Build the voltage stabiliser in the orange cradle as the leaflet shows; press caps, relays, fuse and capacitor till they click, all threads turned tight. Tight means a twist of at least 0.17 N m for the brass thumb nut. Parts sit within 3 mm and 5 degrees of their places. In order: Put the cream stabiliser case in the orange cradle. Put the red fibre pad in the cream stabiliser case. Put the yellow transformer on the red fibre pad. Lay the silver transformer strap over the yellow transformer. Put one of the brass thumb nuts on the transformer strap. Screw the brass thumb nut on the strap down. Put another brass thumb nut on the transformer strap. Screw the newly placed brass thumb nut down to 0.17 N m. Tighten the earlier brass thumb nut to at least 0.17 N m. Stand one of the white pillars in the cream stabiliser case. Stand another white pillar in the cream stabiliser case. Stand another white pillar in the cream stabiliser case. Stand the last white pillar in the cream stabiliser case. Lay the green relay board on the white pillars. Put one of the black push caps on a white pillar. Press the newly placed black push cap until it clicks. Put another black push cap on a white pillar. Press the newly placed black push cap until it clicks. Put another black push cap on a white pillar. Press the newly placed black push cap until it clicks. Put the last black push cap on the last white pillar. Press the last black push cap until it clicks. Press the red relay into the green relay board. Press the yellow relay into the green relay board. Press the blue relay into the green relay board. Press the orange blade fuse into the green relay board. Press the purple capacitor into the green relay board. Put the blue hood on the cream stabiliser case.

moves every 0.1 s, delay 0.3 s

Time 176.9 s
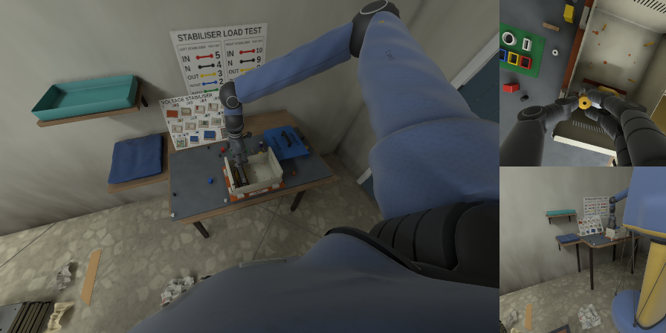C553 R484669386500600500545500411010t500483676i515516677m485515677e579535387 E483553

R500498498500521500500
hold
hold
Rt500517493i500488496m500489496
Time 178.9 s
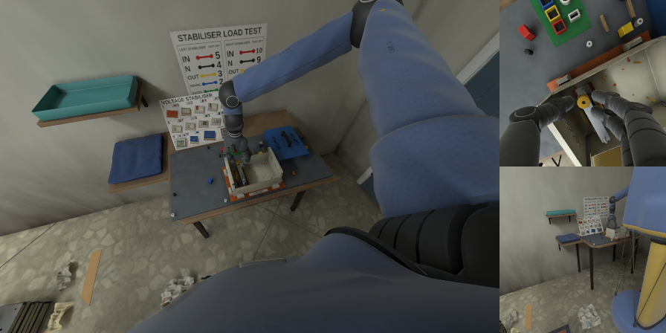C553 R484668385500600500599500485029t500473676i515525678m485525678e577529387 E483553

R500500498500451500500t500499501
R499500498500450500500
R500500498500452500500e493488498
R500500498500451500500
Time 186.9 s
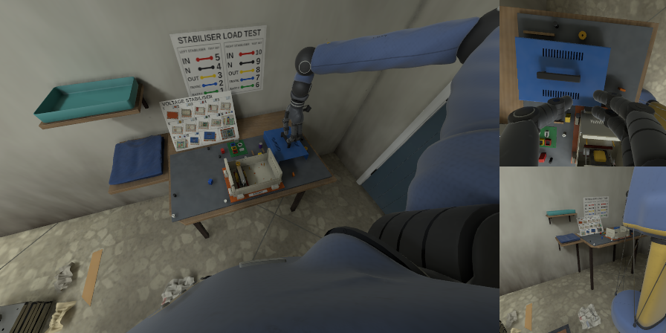C553 R555654418499600500535500406034t500471677i515527678m485527678e636531361 E483553

R544520519501489499500e510511493
R537529516501491499500e506513497
R529539512501493499500e499515503
R520545509501494499500e496519506
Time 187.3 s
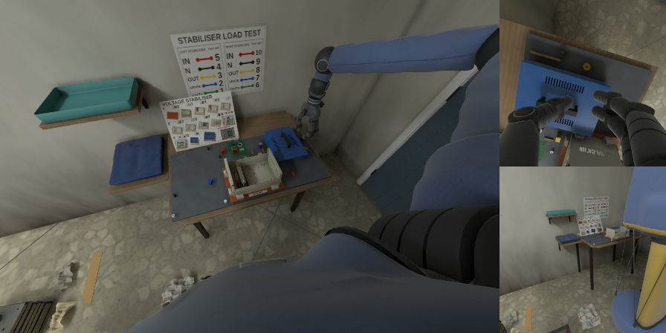C553 R576657428499600499552500414034t500471677i515527678m485527678e644533355 E483553

R511543505e497529506
R505536501501499500500e499528504
R501527498
R499517498502500500500
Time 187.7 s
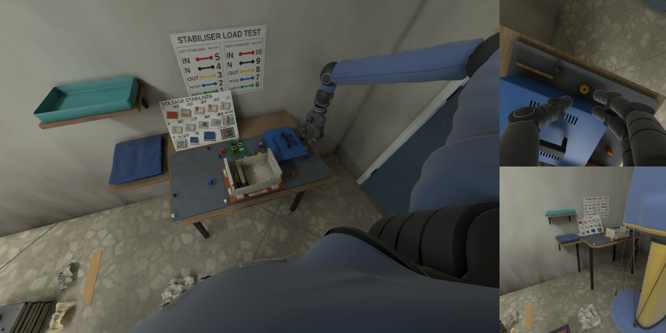C553 R587674433500600499560499420034t500471677i515527678m485527678e644538355 E483553

R498508499
R498501499
hold
hold
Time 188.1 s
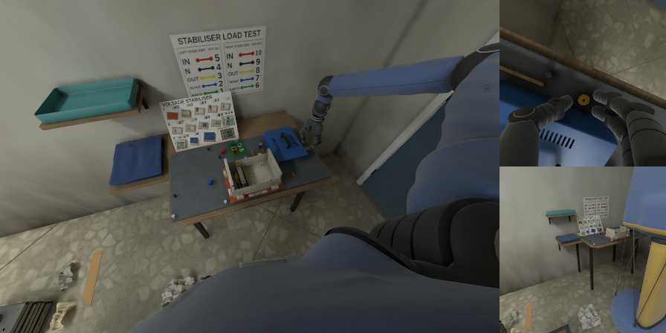C553 R588686433500600500561500420034t500471677i515527678m485527678e644547356 E483553

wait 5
R499497499
hold
hold
R499499498
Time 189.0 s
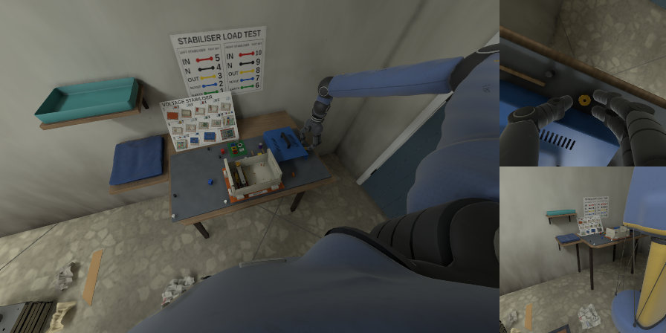C553 R588686433500600500561500420034t500471677i515527678m485527678e644548356 E483553

hold
hold
hold
R499500498
R499502497
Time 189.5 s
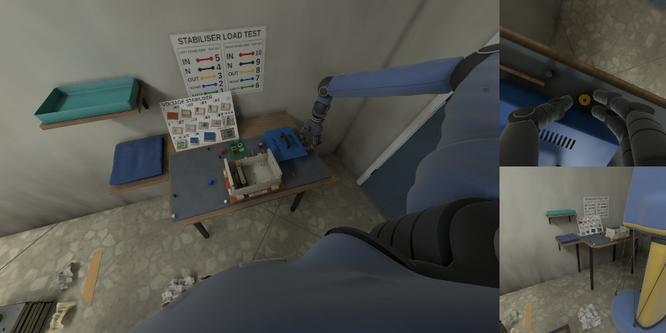C553 R588686433500600500560500420034t500471677i515527678m485527678e644548356 E483553

R499503496
R499503496
R499504497
R499504498
R499504499
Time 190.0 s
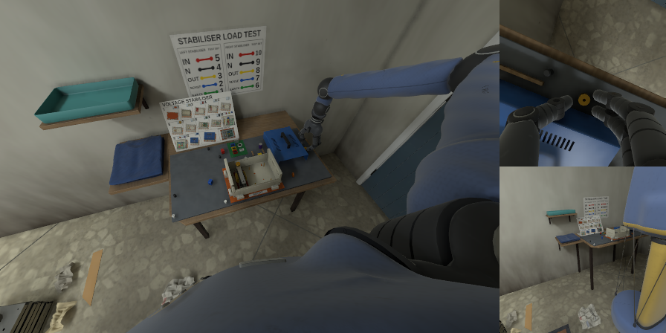C553 R588688432500600500560500420034t500471677i515527678m485527678e644548356 E483553

R499504499
R500504499
R500504499
R499504499
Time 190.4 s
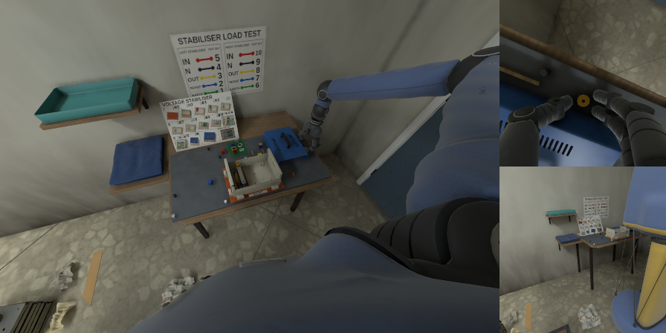C553 R588690432500600500560500420034t500471677i515527678m485527678e643549357 E483553

R499503499
R499501499
R499498499
hold
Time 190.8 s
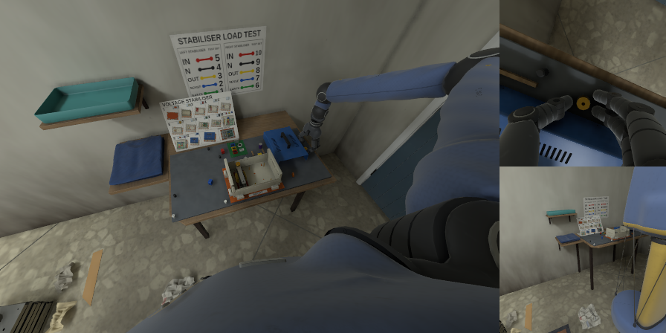C553 R588693432500600500561500420034t500471677i515527678m485527678e643550357 E483553

hold
R500498498
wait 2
Rt500504500i500497500m500497500
Rt500506500i500495500m500495500
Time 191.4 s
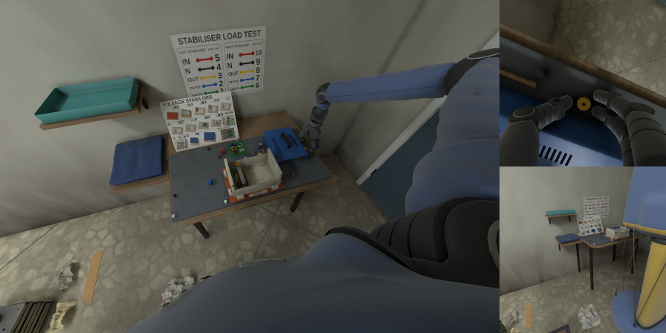C553 R588693432500600500560500420034t500471677i515528678m485527678e643551357 E483553

Ri500495500
Rt500506500i500495500m500495500
Rt500506500i500495500m500495500
Rt500506500i500495500m500495500
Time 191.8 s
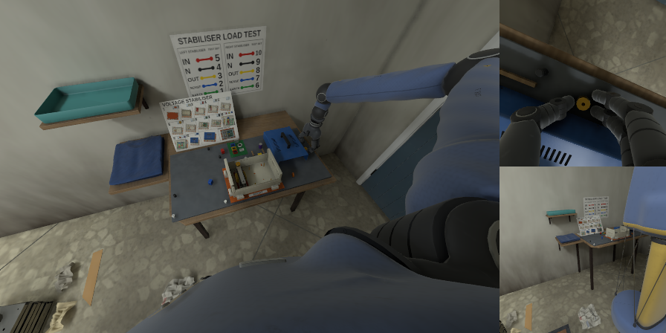C553 R588693432500600500560500420027t500475677i515524678m485524678e643551357 E483553

Rt500506500i500495500m500495500
Rt500500499i500495500m500500499
Ri500495500m500500499
Ri500494500
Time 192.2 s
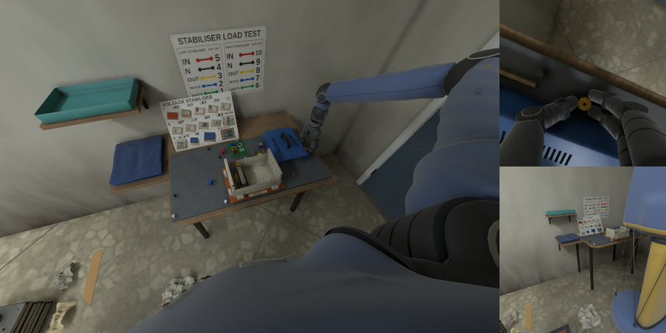C553 R588693432500600500560500420016t500481677i515519678m485520678e643551357 E483553

Rt500506498i500498499m500497499
Rt500513496i500494497m500492498
Rt500516495i500492496m500489497
Rt500511496i500493496m500491497
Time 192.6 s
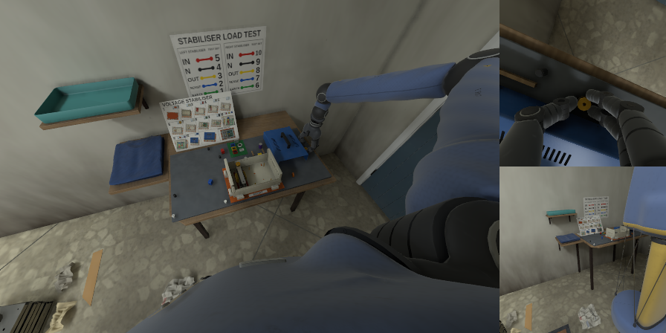C553 R588693432500600500560500420015t500480677i515515679m485520678e643551357 E483553

hold
Ri500492497
hold
R499496499
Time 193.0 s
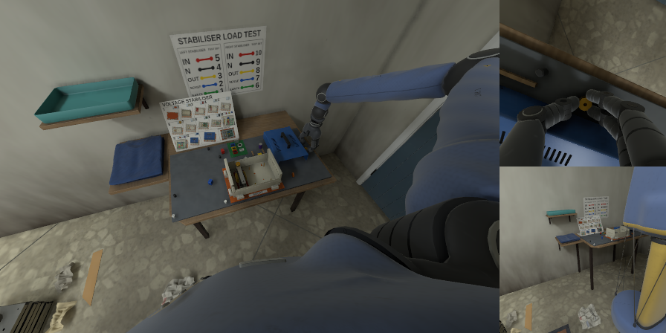C553 R588693432500600500560500420011t500483676i515515678m485519678e643551357 E483553

R499487499
R499475499
R500460499
R500449498
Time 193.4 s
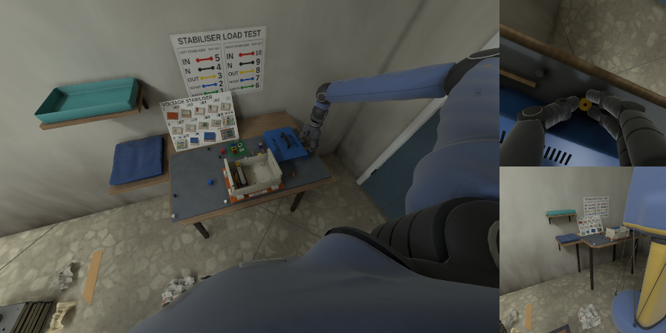C553 R588692432500600500560500420011t500483676i515515678m485519678e643551357 E483553

R498443498499499500500m500490497e505479494
R495444496499497499500t500512495i500491496m500489496
R489452491499492499500t500513495i500490496m500487496
R482460486499487499500t500514494i500489495m500487495
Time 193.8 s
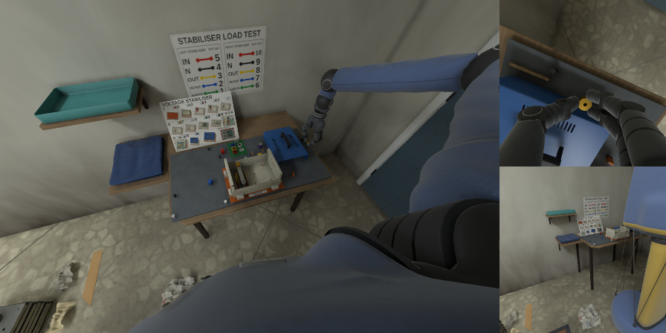C553 R588675432499600501561501420011t500483676i515515678m485519678e647545353 E483553

R475473480499482499500i500489496
R467482475499476499500e492490506
R460491470498471499500e488491510
R455495466498467499500e485493513
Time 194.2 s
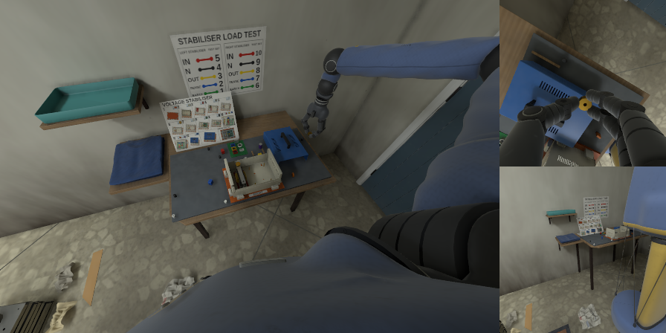C553 R582657428500600500571500430010t500483676i515514677m485519678e649538351 E483553

R453499464499466499500e484496514
R454499464499466499500e482495515
R454499464499466499500e480494516
R454499464499466500500e479494516
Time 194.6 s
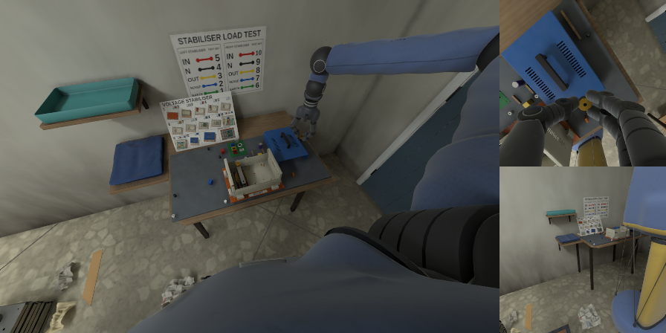C553 R565654415502600500594498467010t500483676i515514677m485518678e645534354 E483553

R453499463499466500500e475494518
R454498464499466499500e471494520
R454498465500466499500e469494520
R453499464500466500500e466496520
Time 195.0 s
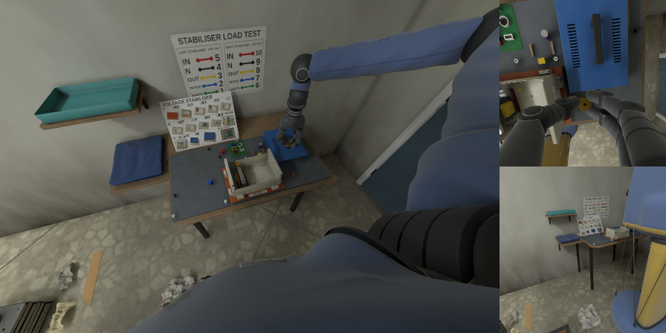C553 R546654401503600501599497517010t500483676i515514677m485518678e636530361 E483553

R454499463500466500500e466496519
R454499463500466500500e463494519
R454499464500466500500
R454498465500466500500
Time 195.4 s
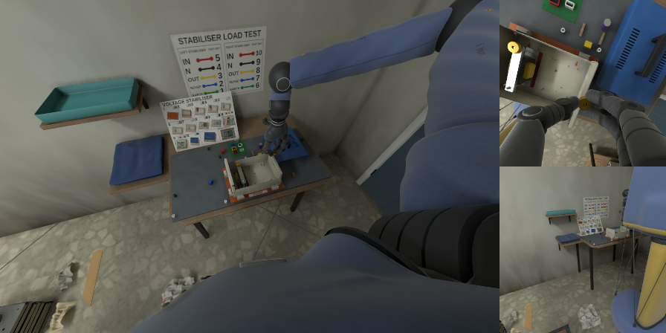C553 R527654386504600503578495562010t500483676i515514677m485518678e622527370 E483553

R456498466500467500500
R458499467500469500500e457498515
R465505472500474500500e463501513
R471511477500479501500e469508510
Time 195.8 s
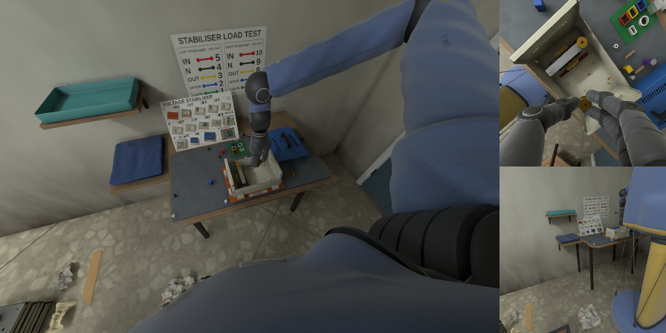C553 R507654372503600506538493592010t500483676i515514677m485518678e603524379 E483553

R480520484500485501500
R488526490500491501500
R494525494500496500500
R497518497500498500500
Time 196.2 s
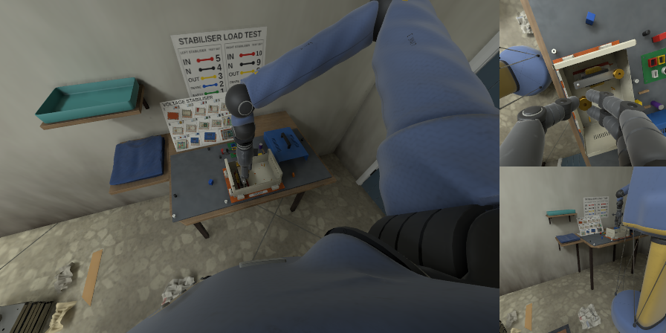C553 R494658361501600507502493600010t500483676i515514677m485518678e585524385 E483553

R498508498
Rt500513495m500486495
R500499498
hold
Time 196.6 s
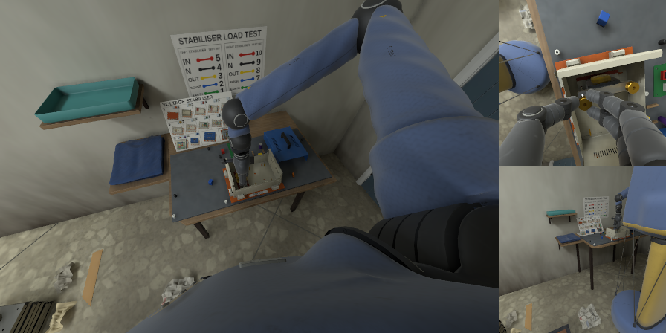C553 R491667359500600507496493600010t500483676i515514677m485518678e579532387 E483553

hold
hold
hold
hold
hold
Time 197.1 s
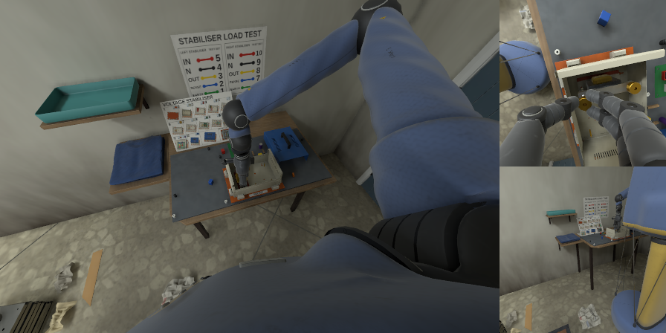C553 R491668359500600507496493600010t500483676i515514677m485518678e579533387 E483553

R499499499
R498501499
R497502499
R498503499i500491497
R499504499
R499504499
R499504499
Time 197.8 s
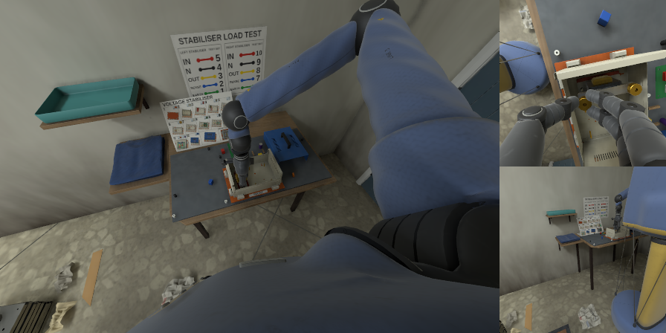C553 R491669359500600507496493600010t500483676i515514677m485518678e578533388 E483553

R499504499t500509497i500494498m500490496
hold
R499500499500500501500
R499498499500500500500t500510496m500489495
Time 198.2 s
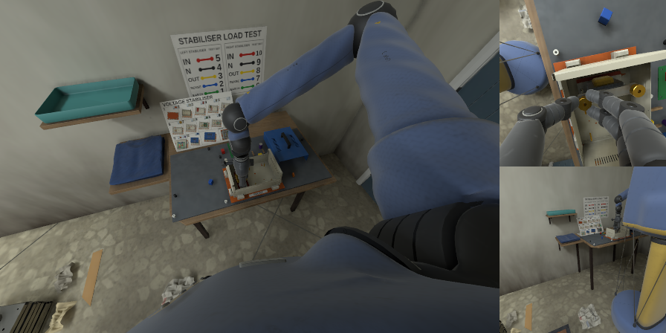C553 R491671359500600507496493600011t500483676i515514678m485518678e578535388 E483553

Rt500511496i500493497
hold
hold
hold
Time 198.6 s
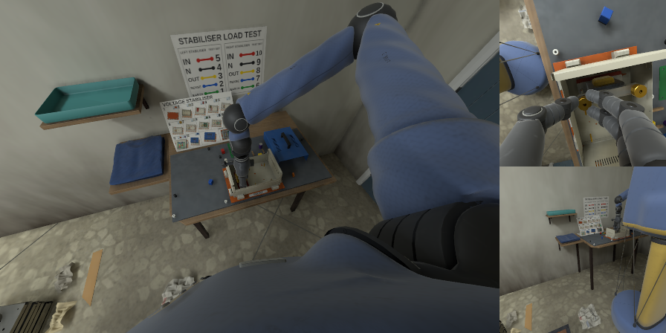C553 R491671359500600507496493600011t500482677i515514678m485518677e578536388 E483553

hold
R499499499500500501500t500515494i500491496m500486494
R500499500497501501500t500519492i500487495m500482493
R501498501494501501500
R501499501495501500500i500487495
R501499500498502500500m500483493
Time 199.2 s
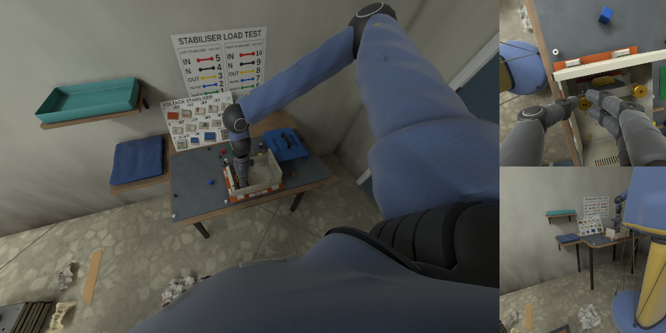C553 R491672359500600506496494600011t500483677i515514677m485518677e579536388 E483553

R500498499500507500500t500520491i500488495
R500499499500515500500
R500499499500529499500
R499498499500541499500e500506500
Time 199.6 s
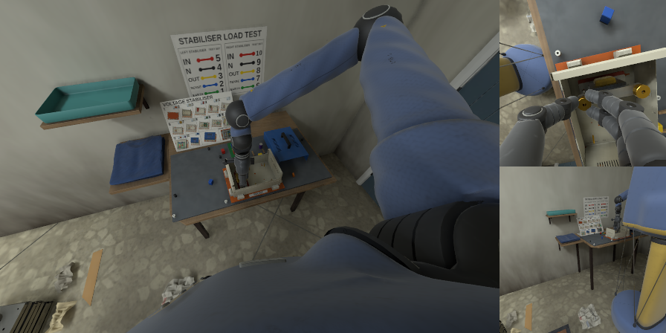C553 R491672360499600500498500600010t500482677i515513677m485517677e582537387 E483553

R499499499501538499500
R500499499501525500500
R500498499500518500500
R500499498500516500500
